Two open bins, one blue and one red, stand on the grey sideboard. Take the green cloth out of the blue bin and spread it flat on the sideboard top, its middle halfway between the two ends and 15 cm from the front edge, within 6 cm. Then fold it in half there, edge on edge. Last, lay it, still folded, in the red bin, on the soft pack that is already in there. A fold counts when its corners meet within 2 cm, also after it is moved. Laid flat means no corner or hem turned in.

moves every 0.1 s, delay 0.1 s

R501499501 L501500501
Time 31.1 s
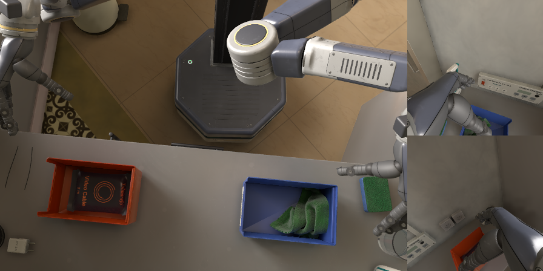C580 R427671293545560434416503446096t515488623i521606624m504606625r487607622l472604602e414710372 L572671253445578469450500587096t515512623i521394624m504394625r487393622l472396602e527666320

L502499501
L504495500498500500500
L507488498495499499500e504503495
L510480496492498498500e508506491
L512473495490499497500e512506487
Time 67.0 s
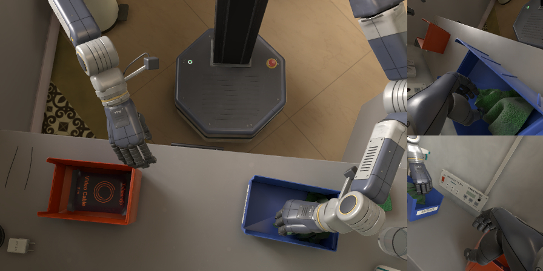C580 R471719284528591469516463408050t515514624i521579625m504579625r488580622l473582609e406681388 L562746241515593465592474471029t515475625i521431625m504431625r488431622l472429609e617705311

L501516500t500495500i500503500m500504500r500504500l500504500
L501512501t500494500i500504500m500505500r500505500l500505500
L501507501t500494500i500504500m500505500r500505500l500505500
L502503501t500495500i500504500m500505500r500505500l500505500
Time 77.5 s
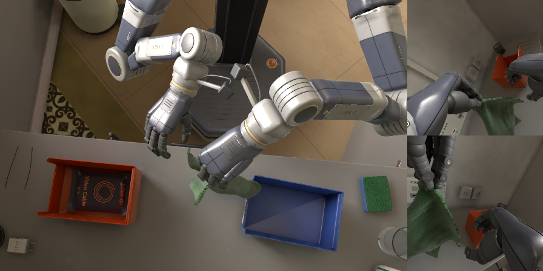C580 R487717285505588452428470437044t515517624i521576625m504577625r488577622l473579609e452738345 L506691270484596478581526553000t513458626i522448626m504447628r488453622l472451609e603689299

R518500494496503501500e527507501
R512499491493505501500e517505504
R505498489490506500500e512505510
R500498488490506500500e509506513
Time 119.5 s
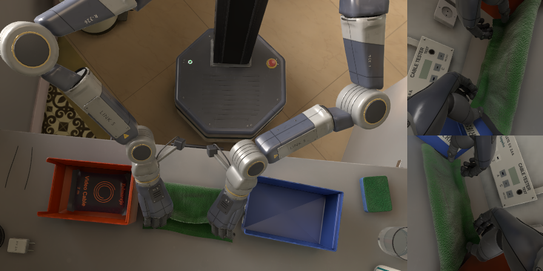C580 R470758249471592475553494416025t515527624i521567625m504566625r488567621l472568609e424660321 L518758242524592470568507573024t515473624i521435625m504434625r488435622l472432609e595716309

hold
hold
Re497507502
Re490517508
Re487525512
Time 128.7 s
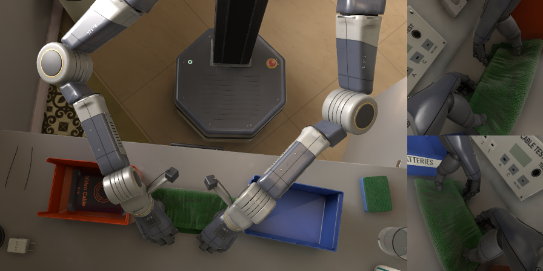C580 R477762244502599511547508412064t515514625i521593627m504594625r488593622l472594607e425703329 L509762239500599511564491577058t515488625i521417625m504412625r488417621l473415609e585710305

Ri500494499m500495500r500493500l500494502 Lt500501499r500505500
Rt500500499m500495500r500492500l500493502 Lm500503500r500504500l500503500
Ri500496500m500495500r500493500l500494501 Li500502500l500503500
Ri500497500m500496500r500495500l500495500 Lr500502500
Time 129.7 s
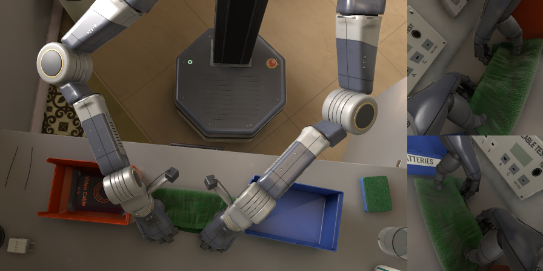C580 R477762244502599511547509412056t516515624i521586625m504585625r488580622l472582609e425703329 L509762239500599511563491577053t516488624i521422625m504418625r488426622l473424609e585710305

R501498500504500502500 L500498499504500497500
R501497499506500503500 L500497499505501496500m500501500
R501495499507500504500 L500495500505501495500i500501500r499501500l500501500
R502494499505499504500 L500494500504500495500t499501500i500495500m500498500r499491500l500491500
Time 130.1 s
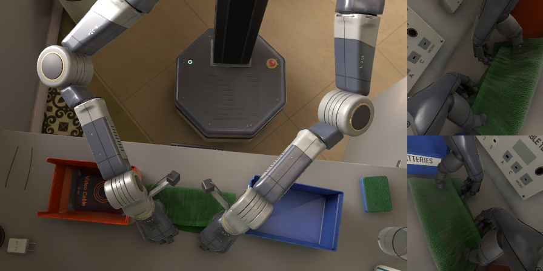C580 R476761244499599517546515413057t515514624i521586625m504585625r488580622l472582609e426701325 L509761238505599517563484576052t516488624i521423625m504419625r488426622l472425609e581707303

R502491499502500503500t500494500r500506500l500505500e503489491 L500491500501500497500t499509500i500485500m500490500r500484500l501486500
R501487499498500502500t500486500i500508500m500508500r500513500l500513498e499490496 L500488500498500499500t500510500m500489500r500484500l501486499
R501485500495500502500t500488500r500512500e496493501 L501486499495500500500r500490500
R501486500494500501500e495496503 L501485499494500500500l499496499
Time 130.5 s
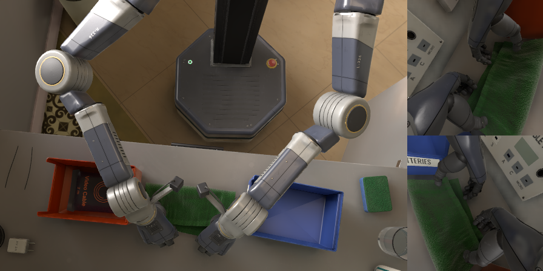C580 R476758243495598520546521414065t515508624i521587626m504587625r488586622l472589609e427696322 L509758238509598519563479575069t515495624i521410626m504411625r487412622l473411609e578703301

R501489499495500500500 L501488500495500500500
R501492500496500500500 L501493500496500500500
R501495500 L501497501
hold
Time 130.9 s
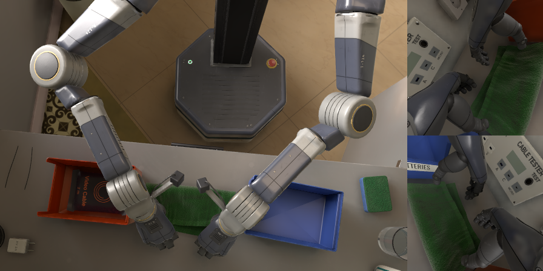C580 R476753242494599513546514412078t515500624i521593625m504593625r488593622l472595607e425695324 L509753237510599511563485577075t515498624i521408625m504408625r487408622l472408608e581703301

hold
L501499501
Rt500505500i500497500m500496500r500497500l500497501 Lt500495500i500503500m500504500r500503500l500504501
R500500502499501500500t500513500i500489500m500488500r500489500l500489502 L501499502499499501500t500488500i500512500m500512500r500511500l500505501
R500500502499502500500t500513500i500488500m500488500r500488500 L502500503499498501500t500493500i500512500r500511500l500505500
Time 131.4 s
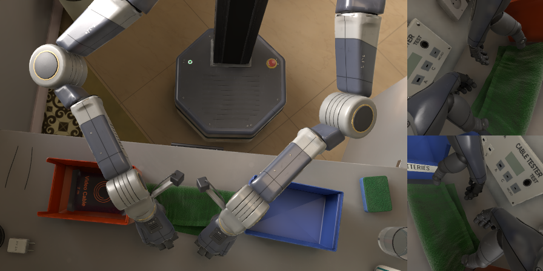C580 R476753242494599512546514412073t515503624i521591625m504590625r488591622l472592608e425695324 L509753237509599511563486577070t515495624i521410625m504411625r487410622l473412610e581703301

R499501502498503500500t500505500i500495500m500495500r500495500l500493500 L503501503499497501500t500495500i500505500m500505500r500505500l500500499
R498501502498504499500t500503500i500496500m500497500r500496500l500497500 L504501504498496502500r500503500l499501499
R498502503497504499500t500503500m500499500 L504502504497495502500t500494500i500502500m500501500l499501498
R498502503497504499500t500501500m500498500 L504502505497495502500t500499500i500501500m500500501l499498498
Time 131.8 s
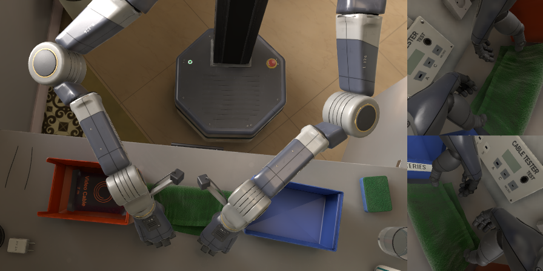C580 R476754243496599510541511410053t515513624i521581626m504581625r488581622l472582609e424696326 L510754238507599509559489580055t515488624i521419625m504419625r487419622l473419611e584705302

R498502503497504499500t500503500i500498500 L504502505497495501500t500495500i500504500m500502500l500499498
R498502503497504499500t500500501i500499500 L504502505497495501500t499500500i500501500l500499499
R497502503497505499500t500500501 L504502505498495502500
R498502503497505499500t500499500 L504502504498495502500t500502500i500499500e507504503
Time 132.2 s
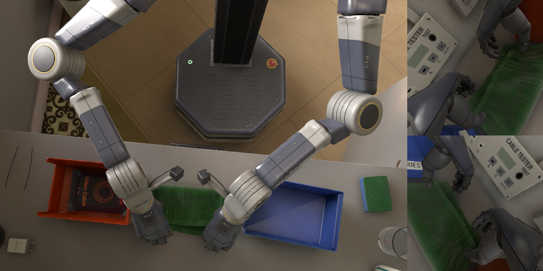C580 R474755243498600506536506407050t515515625i521579626m504580625r488580622l472582609e422698329 L511755239504600505553494585049t515484624i521422625m504421625r487420622l473418609e587709304

R498503503498504499500 L504503504498495502500t500501500e506504503
R498503502498504499500 L504503504498495502500e505505504
R499505502 L502505504498497501500
R500508502499501500500 L501508503
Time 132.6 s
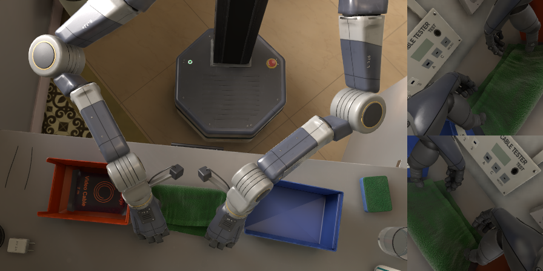C580 R473756244500600502530502405050t515514624i521579626m504580625r488580622l472582609e421701332 L512756241501600502546498589050t515486624i521421625m504421625r487420622l473418609e590711306

R500509501 L501509501
R500509501 L501509500
R501507501 L501507501
R501504501 L501504502
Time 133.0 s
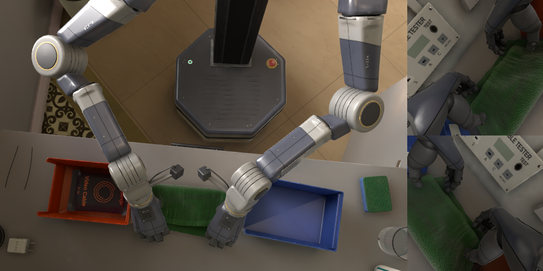C580 R473761244500600502529502404050t515514624i521579626m504580625r488580622l472582609e422703333 L512761241501600502546498589050t515486624i521421625m504421625r487420622l473418609e590713307

R501502501 L501502501
R501500501
hold
hold
R501500501499500500500 L501500501499499501500
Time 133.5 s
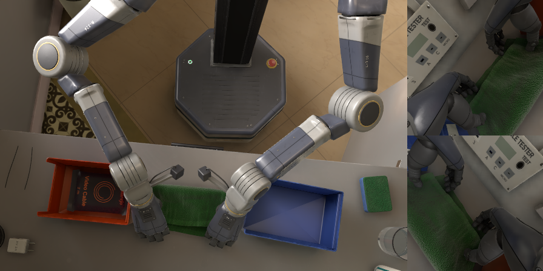C580 R473762244500600502529502404050t515514624i521579626m504580625r488580622l472582609e422704333 L512762241501600501546498589050t515486624i521421625m504421625r487420622l473418609e590714307

R501500501498500500500t500504500i500496500m500496500r500496500l500496500e499500501 L501500502498500501500t500496500i500504500m500504500r500504500l500505500
R501500503498499500500t500505500i500495500m500495500r500495500l500495500e498498501 L501500503499502500500t500495500i500505500m500505500r500505500
R501500504499497501500t500505500i500495500m500495500r500495500l500495500e498498501 L501500504499503499500i500505500m500505500r500505500l500505500
R501500504500495501500t500505500i500495500m500495500r500495500l500495500 L502500504499504499500t500496500i500505500m500505500r500505500l500505500
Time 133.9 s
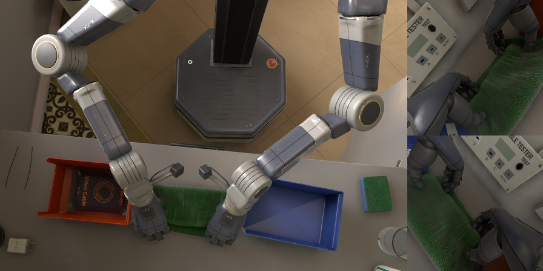C580 R473762244499600500530500405043t515517625i521575626m504575625r488576622l472578609e421703334 L512762241501600500547500588043t515483624i521425626m504425625r487424622l473422609e591714308

R501500504500495501500t500504500 L502500504499505499500t500496500
R501500504499496501500t500501500m499500500r499494500l500495500 L501500504499505499500t500497500
R501499504498496502500t501507499i500496499m500499500r499494500l500494500 L501499504499504499500i500502500r500506500l500506500
R501499503499497501500t501511498i500493499m500497500r500495500 L501499503499503499500t501493499i500505499m500502500r500506500
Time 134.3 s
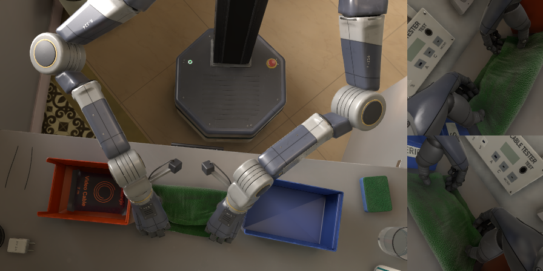C580 R473762246498600499537500407035t515521624i521571626m504572625r487569622l472572609e420703335 L512762243502600498553500585035t515478624i521429626m504429625r487428622l473427609e592715308

Rt501512498i500493499m500496499 L501500502499501500500t501488497i500508498m500504499r500505500l500505500
R500500501t500507498m500496499r500497500l501497500 Lt501490498i500506499r500503500
Rt500501500m500497500r500496500l501496500 Lt500497500r500503500l500503500
Rt500498501 Lt500502501i500500501m500501500
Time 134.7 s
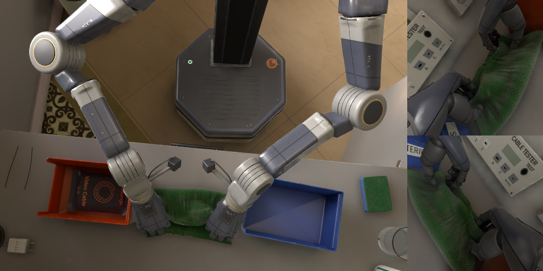C580 R473762246497600498539500408018t516533622i521564624m504568624r487565622l472567609e420703335 L513762243503600497555501584019t516468622i521436624m504432624r487435622l472433609e592715308

R501499501t500496501i500501500l500498500 Lm500501501r500503500l500503500
Rr500498500l500498500 Lt500503501m500501501
Rt500497501i500500501 Lr500502500l500502500
Ri500500501 Lm500501500r500502500
Rt500498501 Lt500502501m500501500l500501500
Rt500500501i500499500m500499500r500499500l500499500 Lt500501500i500501500m500501500l500501500
Rt500504499i500497499m500498500 Lt500496499i500503499m500502499l500501500
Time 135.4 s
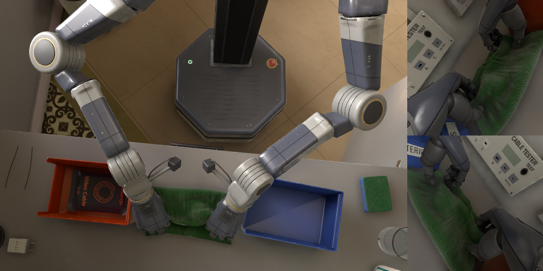C580 R473762246497600498539500408022t515528624i521564625m504566625r488561622l473563609e420703335 L513762243503600497555501584022t515472624i521436625m504434625r487440622l472437609e592715308

R500499502499499501500t500509498i500494499m500496500r500499500l500499500 L501499502500501500500t500491498i500506499m500503499r500501500l500501500
R500499503499498501500t501511497i499494498m500496499r500499500l500499500 L502499502499502499500t501490498i500506499m500504499
R500499503499498501500t501509498i499495499m500497499r500498500l500498500 L502499502498502499500t501492498l500501500
R500499503499498501500i500497499m500497499r500498500l500498500 L502499503498502499500t500494499i500503499m500503500r500502500l500502500
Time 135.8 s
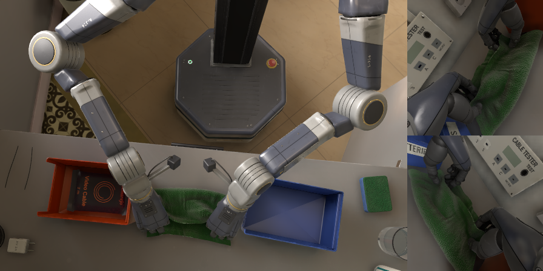C580 R473762247497600498540499408008t516538622i521558624m504562624r488559622l473561609e420703336 L513762243504600497556501583009t516464622i521442624m504438624r487441622l472438609e593715308

R500499503498497502500t500503499i500498500r500498500l500498500 L502499503499503499500t500496499i500503499l500502500
Rt500503499i500498500m500498500r500498500l500498500 L502499503m500502500r500502500l500502500
R500499502i500497499 L501499502499501500500t500496499i500504500m500502500r500502500l500502500
R501499502500499500500i500497499m500498500 L501500502499501500500
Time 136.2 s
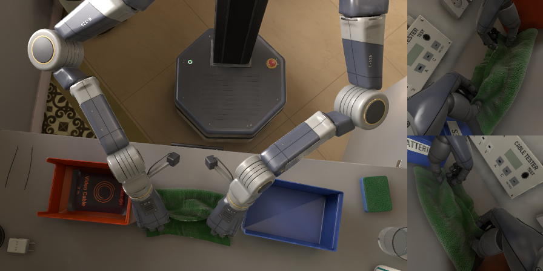C580 R472762247495600496543498410003t516541621i521557624m504560624r488557622l473559609e419703337 L513761244505600495558501581005t516461622i521442624m504440624r487442622l472441609e594715309

Rt500503499r500499500l500499500 Lm500502500r500502500l500502500
Lt500495499i499505499m500502500r500502500
Ri500496499r500499500l500499500 L501499501m500502500r500502500l500502500
Lt500494498m500502499r500502500
Rt500504499r500499500l500499500 Lt500493498i500506498m500503499r500502500l501502500
Rm500499500
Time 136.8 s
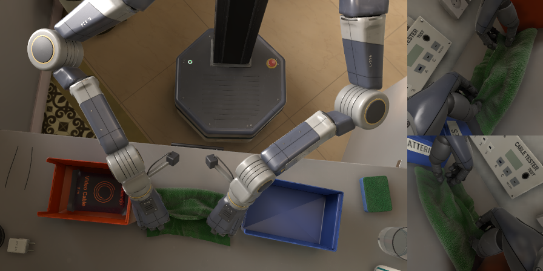C580 R472762247495600496544498410002t517541621i521556624m504558624r488555622l472557609e419703337 L513762244505600494559502581003t516461622i520443625m504443624r487446622l472444609e594716309

R500497501 L501497501
R500494502499500501500i500496499r500499500l500499500 L502495502499500500500l500501500
R500490504498500501500m500499500 L502491503498500500500r500501500
R500487506497500501500t500504499i500495499 L502487504497500500500t500493498
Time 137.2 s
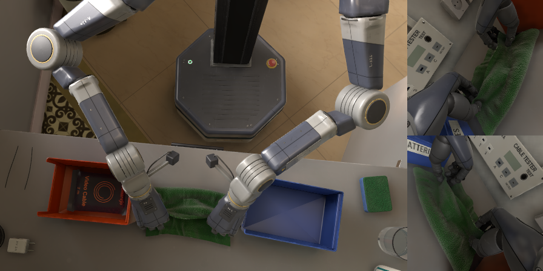C580 R472760248494600495544498410001t517541622i521556624m504557624r488554622l472556609e419702337 L514760244505600493559503581003t516461623i521443625m504443624r487447622l473446609e594715309

R500483508497500501500 L503483505497500500500e506495497
R500481509497499501500t500505499r500499500 L503482507497501499500i500507498
R500480511497499501500i499495498m500499500l500499500e493492508 L504480509497502499500t500493498m500503500
R500478513497499501500e492491510 L504478512497502500500
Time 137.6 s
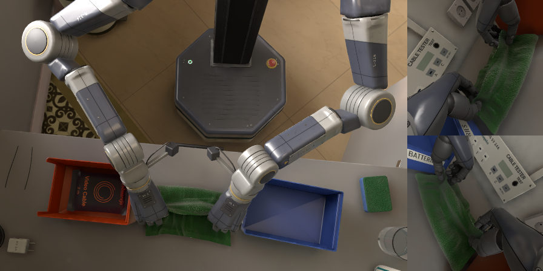C580 R472753251493599490545494411000t517541622i521556625m504556624r488553622l472556609e416701341 L514753247505599489560506580003t516460623i521443625m504443624r487448622l473446609e597714308

R500478515497498501500t500506498i499494498m500499500r500499500l500499500e492492511 L504478514497502500500t500492497m500503499r500501500l500501500
R500480514497498500500m500499500e493494511 L504480514497502500500i499508497m500503498l500502500
R500484511498498500500l500499500 L503484511498501500500
R500489507i500493498m500499500 L503489507499501500500m501503499
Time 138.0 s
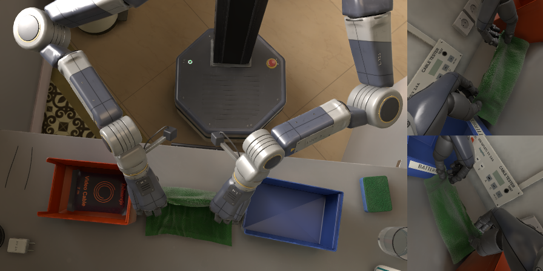C580 R472744256493599485547490412000t517542622i521557625m504555624r488552622l472555609e413698346 L515744252505599484562510578002t516460623i521443626m504444625r487449622l472447609e601713309

R500494504r500499500
R500497502500500500500 L502498501
Ri499492498m500499500 Lm500503499
hold
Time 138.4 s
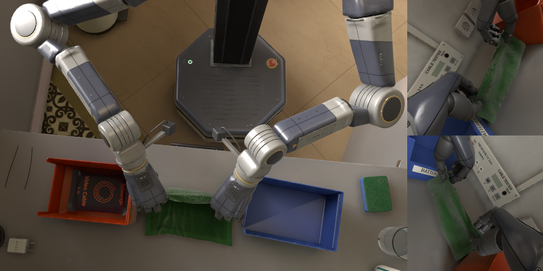C580 R472742258493599485548490413000t517542622i521557625m504555624r488552622l472554609e412697347 L516742253504599483563510577002t517460623i521443626m504444625r487449622l472448609e602713309

R499500500t499506498l500499500
R499501498m500499500r500499500 L501501499
R499502496500500501500t500507498 L501503496
R499504493 L501504492
R499506489500500501500i500492497m500498499l500499500 L501506488500499499500
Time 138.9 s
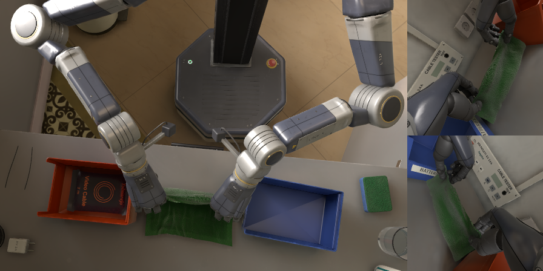C580 R472742257493599485548490413000t517542622i521556626m504554624r488551622l472553609e412697347 L515742252505599483563510577002t516460623i521443626m504445625r487449622l472448609e601713309

R499508486t500507497i500491497r500499500 L500508486
R499509485500501502500 L500509485500500499500
R499510486501501502500i499491497 L500509486500500498500
R499511488 L500510487
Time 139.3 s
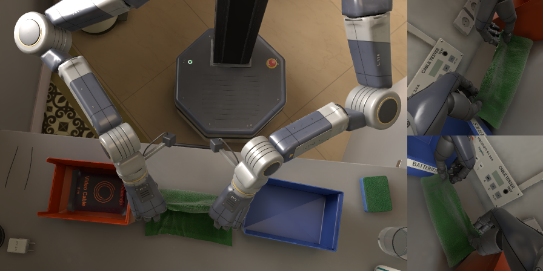C580 R471745251491598485548491413000t517542623i522556626m504554624r488550622l472552609e414698342 L515746247506598484563509577002t516460623i521443625m504445625r487449622l472448609e599712308

R499511489501500501500 L500511489501500499500
R499511491502500502500e505498488 L501511491502500499500
R499509494 L501508493501499499500
R499506496 L501506496
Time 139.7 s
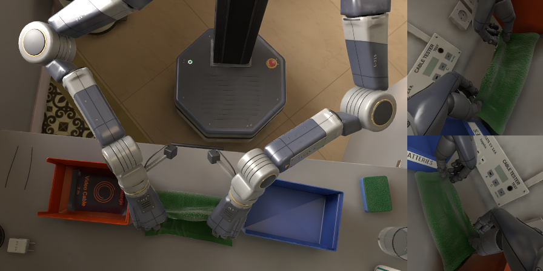C580 R471750246489599487547494412000t517542623i522556626m504554624r488550622l472552609e416698338 L514750242508599486563506578002t516460623i521443625m504445625r487449622l472448609e596711306

Rm500499500 L502503498
R500501500
hold
hold
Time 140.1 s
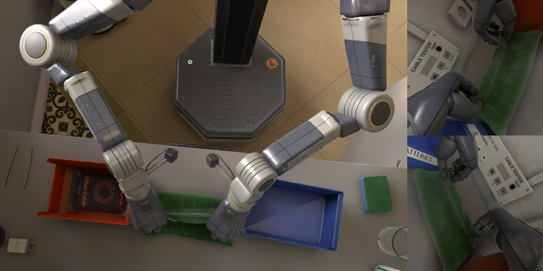C580 R471752245489599487547494412000t517542623i522556626m504554624r488550622l472552609e417698337 L514752240509599486562506578002t516460623i521443625m504445625r487449622l472448609e595711306

R500500498501501500500 L502500498
R500500496 L502500496501499500500
R500500494501501499500 L502500494501499501500
R500501493501501499500 L502501493501499502500
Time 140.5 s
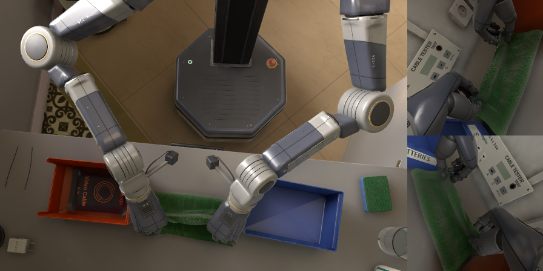C580 R471752244489599489547495412000t517541623i522556626m504554624r488550622l472552609e417698336 L514752239509599487562505579002t516460623i521443625m504445625r487449622l472448609e594711306

R500504494501502499500 L501504493502498502500
R500506495502502499500 L501507495503498501500
R500507496502501499500 L501507496502499501500
R500505497501501499500 L502505497501499501500
